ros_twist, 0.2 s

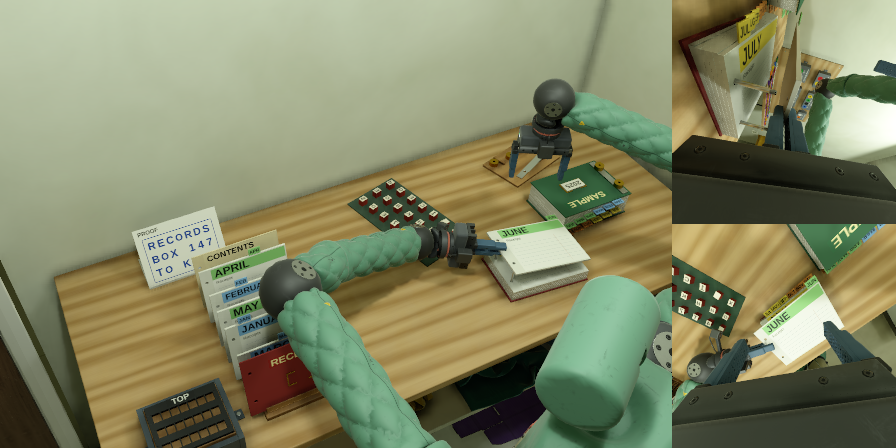R 550 -571 258, 0 0 -100, -75 -66 0, 102. L 532 -451 98, -69 -72 -10, -5 -9 99, 5. Base. Camera -101 680 1388, 52 -49 -70, -68 -73 -1

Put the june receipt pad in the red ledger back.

right_twist: {linear: {x: 0.000, y: 0.002, z: 0.001}, angular: {x: 0.00, y: 0.00, z: 0.00}}
right_gripper: {position: 0.102}
left_twist: {linear: {x: -0.010, y: -0.015, z: -0.010}, angular: {x: -0.01, y: 0.05, z: 0.00}}
left_gripper: {position: 0.000}
cmd_vel: {linear: {x: 0.000, y: 0.000}, angular: {z: 0.00}}
